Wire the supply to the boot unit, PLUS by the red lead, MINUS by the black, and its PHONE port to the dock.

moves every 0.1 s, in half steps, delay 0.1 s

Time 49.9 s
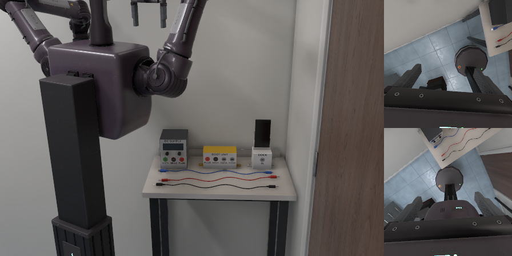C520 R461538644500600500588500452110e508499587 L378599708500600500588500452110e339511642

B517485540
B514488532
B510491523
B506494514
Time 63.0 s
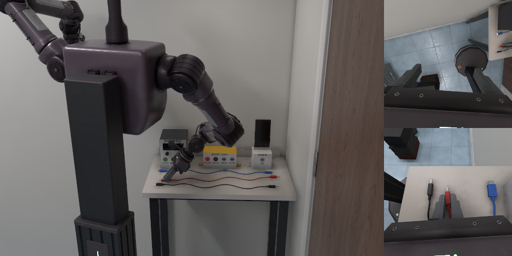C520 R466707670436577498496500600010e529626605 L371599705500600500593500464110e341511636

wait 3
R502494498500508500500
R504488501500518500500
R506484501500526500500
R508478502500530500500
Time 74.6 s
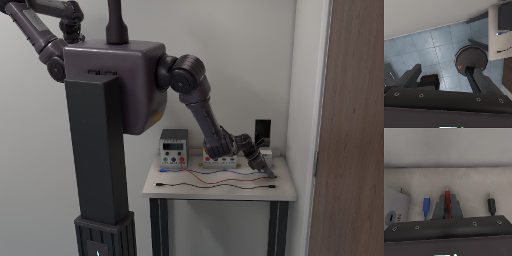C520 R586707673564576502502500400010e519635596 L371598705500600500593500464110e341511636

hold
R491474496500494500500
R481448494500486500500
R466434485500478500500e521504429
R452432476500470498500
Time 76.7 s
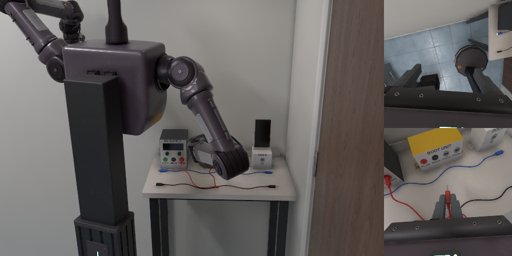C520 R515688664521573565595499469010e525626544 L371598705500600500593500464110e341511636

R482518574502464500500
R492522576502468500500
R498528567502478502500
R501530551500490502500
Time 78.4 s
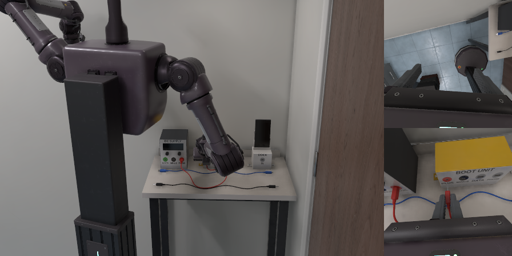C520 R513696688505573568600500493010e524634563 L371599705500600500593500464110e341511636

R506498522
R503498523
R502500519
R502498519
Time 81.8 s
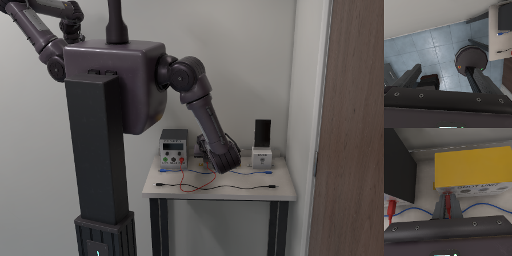C520 R514697696505573568600500493010e523636571 L371599706500600500593500464110e341511636

hold
R501494494502500500513
Re508496500
hold
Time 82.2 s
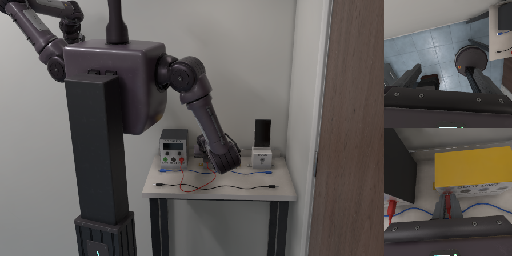C520 R514697696504573568600500493010e523635571 L371599705500600500593500464110e341511636

hold
hold
hold
hold
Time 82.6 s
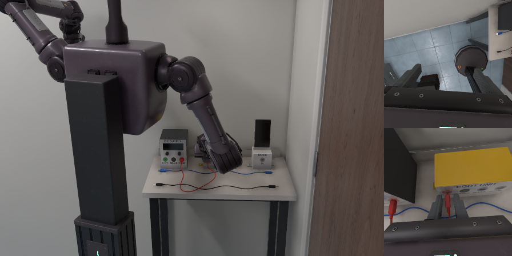C520 R514696695505573569600500493023e524635570 L371598705500600500593500464110e341511636

R501500496496500499500
R499498494492500500500
R500496492492500500500
R500498490494500501500
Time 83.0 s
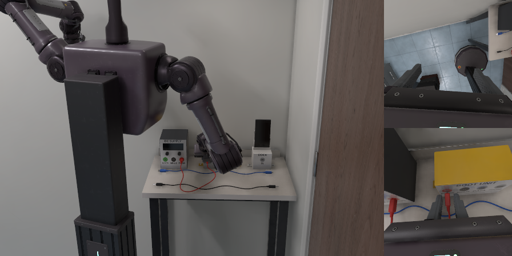C520 R514696695505575566600500493023e524635570 L371599705500600500593500464110e341511636

hold
R501498496
hold
R500498498500500500477
hold
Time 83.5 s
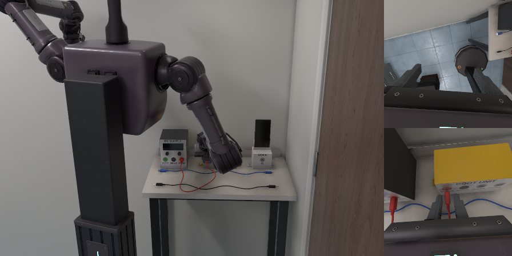C520 R514696694504577564600500493023e524635571 L371598705500600500593500464110e341511636

hold
hold
hold
hold
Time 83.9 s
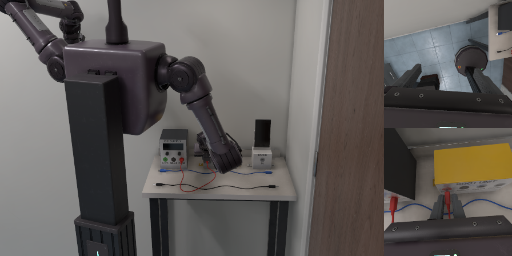C520 R514696694504577564600500493010e524635571 L371598705500600500593500464110e341511636

hold
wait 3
R503500507
R501500515
R504500521
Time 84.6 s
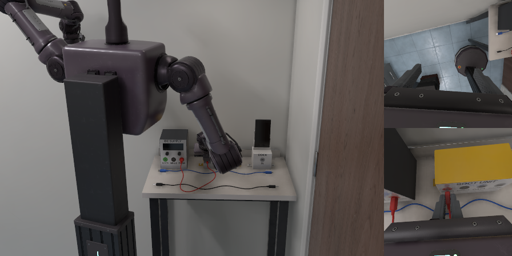C520 R514695694504577564600500493010e524635572 L371598704500600500593500464110e341511636

R503500525
R503500525
hold
hold
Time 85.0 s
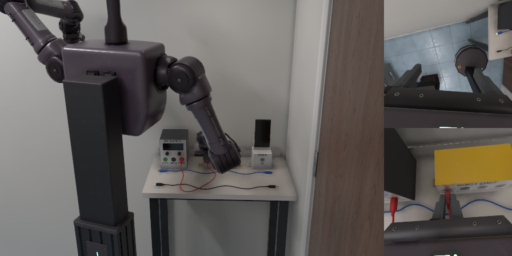C520 R514696694504578562600500493010e523636573 L371598704500600500593500464110e341511637

R504500529
R505500534
R505498536
hold
hold
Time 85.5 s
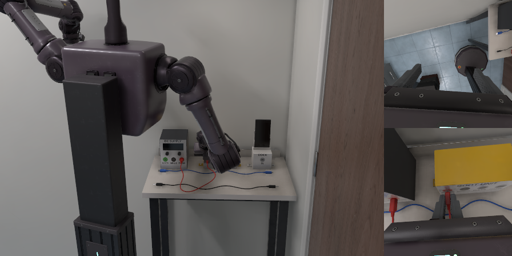C520 R514696695504579562600500493010e523636574 L371598703500600500593500464110e341511637

hold
R504498528
R504498529
R504498531
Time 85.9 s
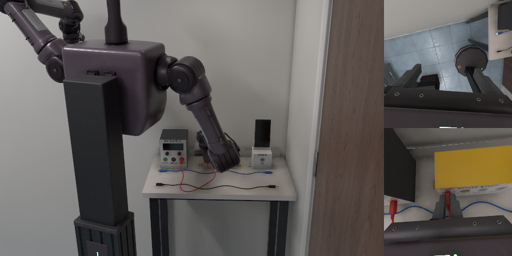C520 R514696696504579562600500493010e523636575 L371598704500600500593500464110e341511637

hold
hold
R504498521
R504498511
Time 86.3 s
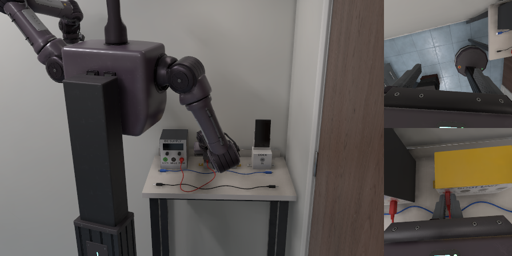C520 R514696696504579562600500493010e523636575 L371598704500600500593500464110e341511637

R502498502
R501498494
hold
R499498494
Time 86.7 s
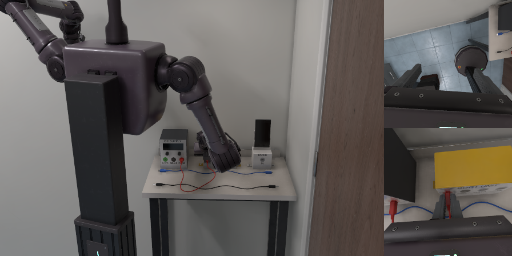C520 R514696696504577563600500493010e523636573 L371599706500600500593500464110e341511637

hold
hold
R501498494502500500519
hold
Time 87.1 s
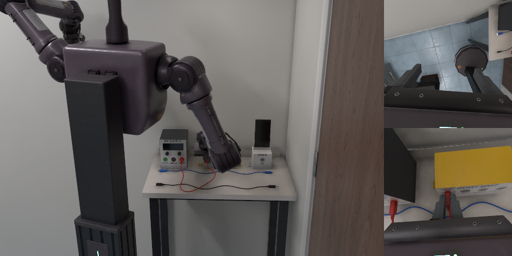C520 R514696696504577564600500493010e523636572 L371599705500600500593500464110e341511636

hold
hold
hold
hold
R499496496500498500500
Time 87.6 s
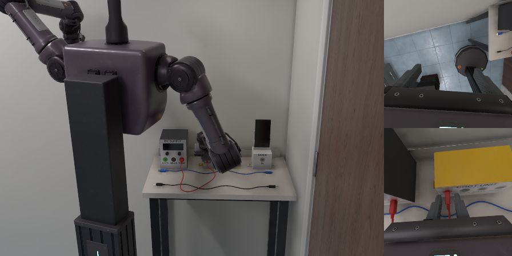C520 R514695695504577564600500493029e524635572 L371598705500600500593500464110e341511636

R495480485500492500500
R492462472500484500500
R484456462500476500500
R474458458500470500497
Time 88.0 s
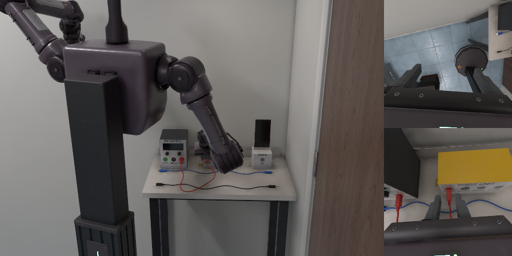C520 R512690691499577564600500502029e527633567 L371599705500600500593500464110e341511636

R467472464500466500500
R461486471500464500500
R458496475500462500500
R456498476500462502500
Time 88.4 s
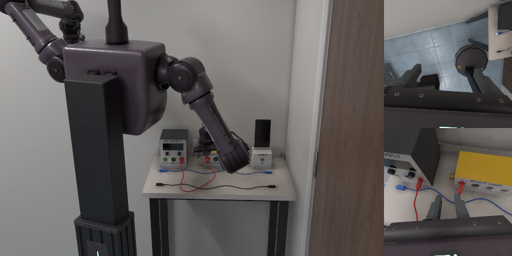C520 R505685684483577562596499527026e531631564 L371598705500600500593500464110e341511636

R458500475500464502500
R457500472500464500500
R457498472500464500500
R459498473500464500500
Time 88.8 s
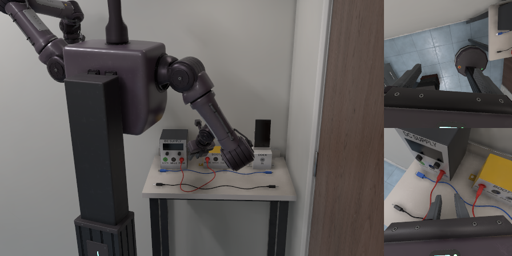C520 R495685679466577554585500553026e534629566 L371598705500600500593500464110e341511636

R459500473500464500500
R458498475500464502500
R459498473500462502500
R459500473500462500500
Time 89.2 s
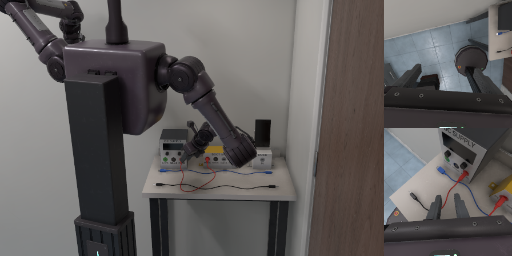C520 R487685674454577545570500572026e535629569 L371598705500600500593500464110e341511636

R459502473500464500500
R461504473500464500500
R463510472500464500500
R465514472500464500500
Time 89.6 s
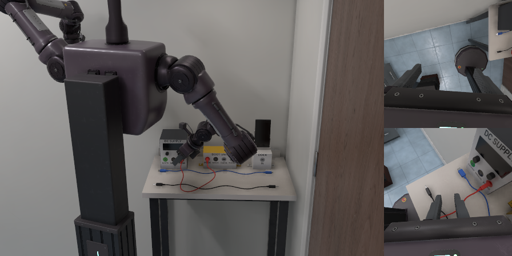C520 R478686669444577530547500588026e536628575 L371598705500600500593500464110e341511636

R465516474500464502500
R467518475500464500500
R470520477500468500500
R476518480500472500500
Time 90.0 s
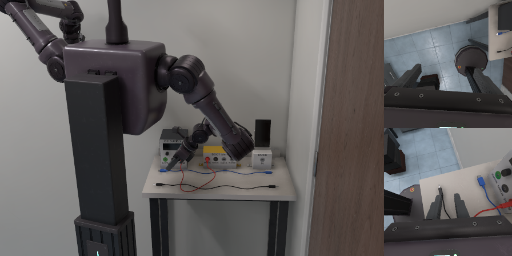C520 R469690663437577512518500598026e534629585 L371599705500600500593500464110e341511636

R481512484500478500500
R488506487500486500500e501494523
R496504491500492500500e505494515
Re503498507
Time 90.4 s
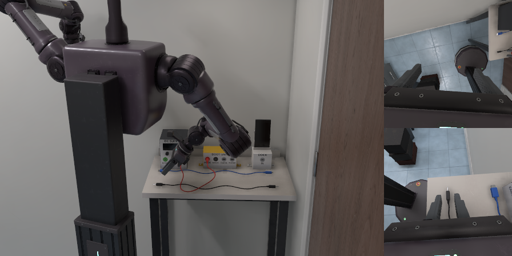C520 R465693660436577503504500600026e534629589 L371599705500600500593500464110e341511636

hold
hold
R496514499500502500500
R490530498500504500500
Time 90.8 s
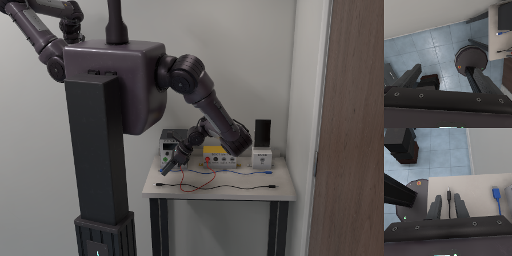C520 R465694660436577502504500600026e534629590 L371598705500600500593500464110e341511636

R488540498500504500500
R488540498500504500500
R490536498
R492530498
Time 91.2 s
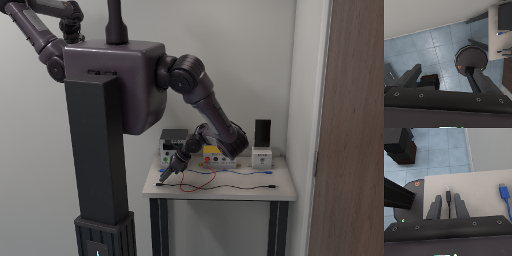C520 R462703660436577504506501600026e530631590 L371599705500600500593500464110e341511636

R494522499
R497516497
R498508498
hold
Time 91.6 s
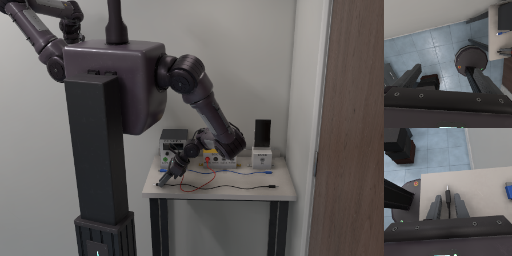C520 R461707660436577504506500600026e529631590 L371599705500600500593500464110e341511636

R500498498502502500474
hold
R500498498500500500500
hold
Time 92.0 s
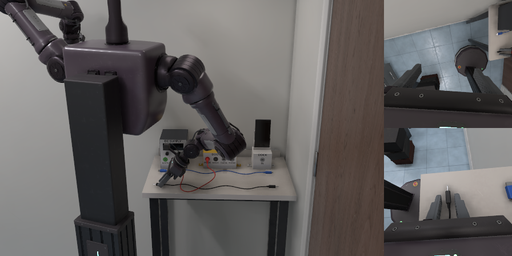C520 R461707660436577505507500600019e529632589 L371599705500600500593500464110e341511636

hold
hold
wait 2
R502492498500508500500
R506484501500516500500
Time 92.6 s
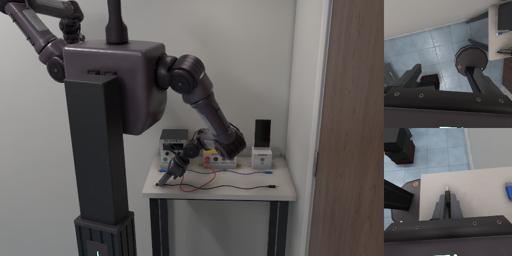C520 R461707660436577504507500600010e529632590 L371599705500600500593500464110e341511636

R508476500500522500500
R510470502502528500500
R512468502500534500500
R512468502500536500500
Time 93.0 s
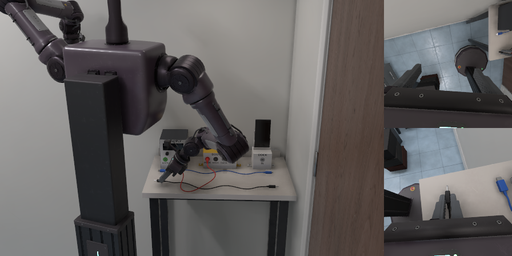C520 R463701661438577517526500597010e531632579 L371599705500600500593500464110e341511636

R511468504500536500500
R511470506502536500500
R512476509502534500500
R512482513500534500500
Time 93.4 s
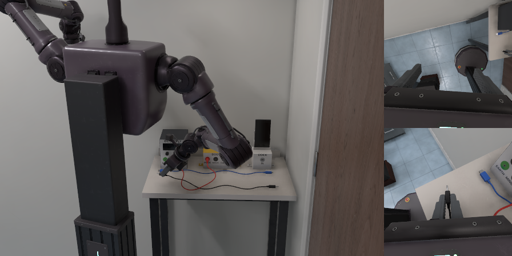C520 R465695662444577531548500587010e532631571 L371598705500600500593500464110e341511636

R509488514500536500500
R508494518500536500500
R508496518500536500500
R508496518502536500500
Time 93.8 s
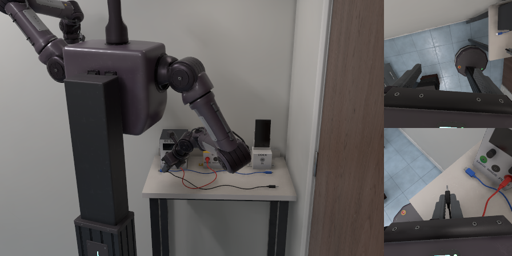C520 R467692667456577546572500569010e528632563 L371598705500600500593500464110e341511636

R508496518502536500500
R508496518500534500500
R510496519500534498500
R510496519500536498500
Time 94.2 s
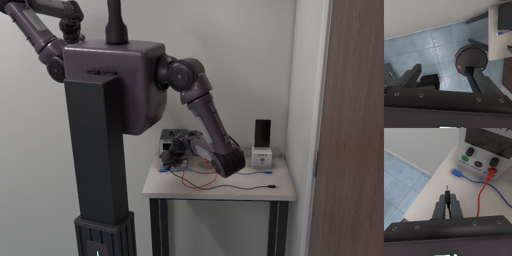C520 R469692670467577555587501550010e524633560 L371598705500600500593500464110e341511636

R511496517500536500500
R511494517502536500500
R513496515502536500500
R513498515500536500500
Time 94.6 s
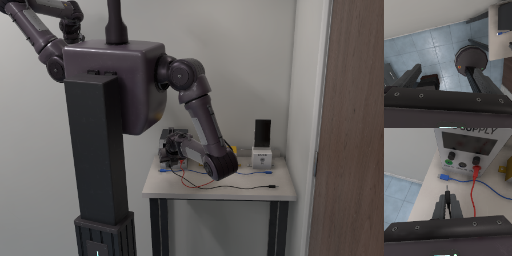C520 R471691675484577562597500525010e518636559 L371599705500600500593500464110e341511636

R512500519500534498500
R510506522500530498500
R508518528500522500500
R507524534500512500500
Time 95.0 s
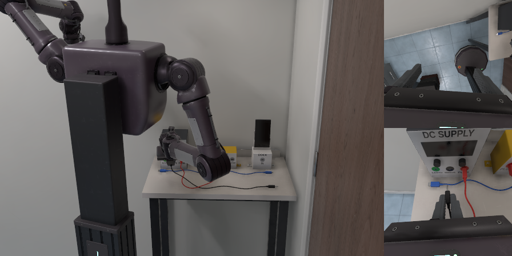C520 R473692680501577564600500498010e511639566 L371599705500600500593500464110e341511636

R505518536
R504508531
R503502517
hold
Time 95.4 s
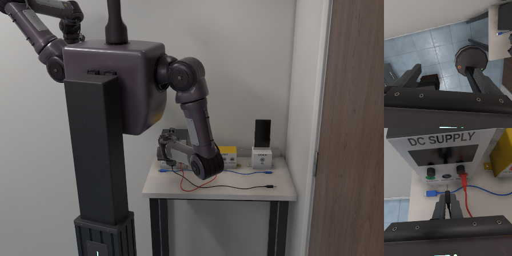C520 R474696688504577564600500495010e508640571 L371599705500600500593500464110e341511636

hold
hold
R502498511
R503496523
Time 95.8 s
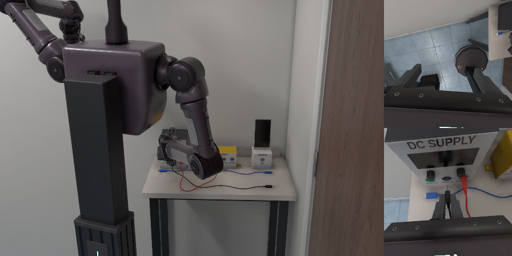C520 R474696688503577564600500495010e508641572 L371598705500600500593500464110e341511636

R503496523
R502498519
R503498517
R502500521
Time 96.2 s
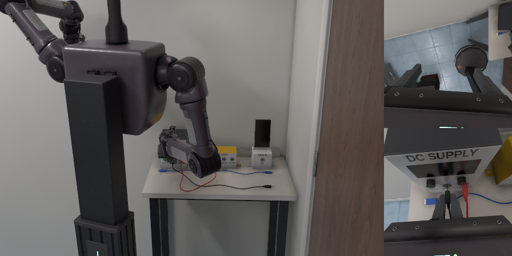C520 R475695692504577564600500495010e507641575 L371599705500600500593500464110e341511636

R502500521
R501500523
R502500519
hold
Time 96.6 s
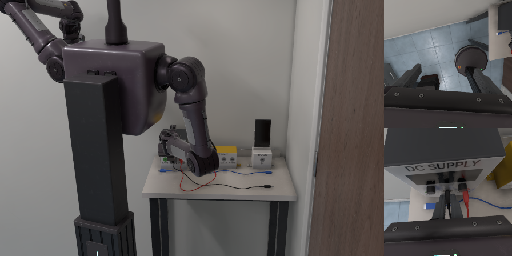C520 R475695695504578563600500495010e505641578 L371598704500600500593500464110e341511636

hold
R502500511
R501500504
R500500498
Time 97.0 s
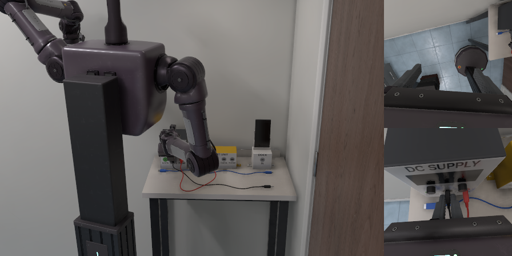C520 R475695695504578563600500495010e505641578 L371598704500600500593500464110e341511636

R501500494
R502500492
hold
hold
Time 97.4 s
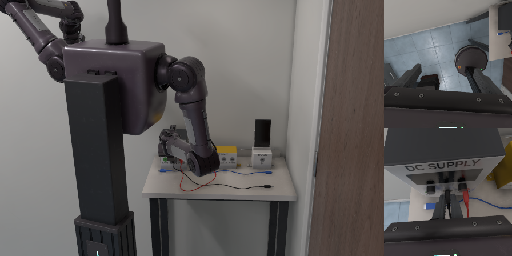C520 R475696695503577564600500495010e506641577 L371599705500600500593500464110e341511636

R499498494500500500519
hold
hold
hold
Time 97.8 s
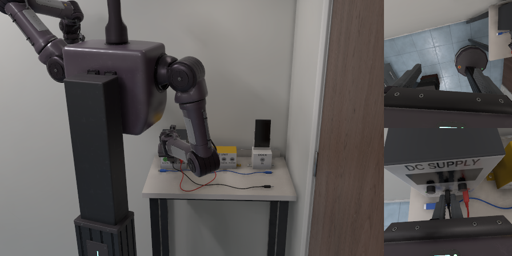C520 R475696695503577564600500495012e506641576 L371599705500600500593500464110e341511636

hold
hold
R504488491
R507468477500502500500
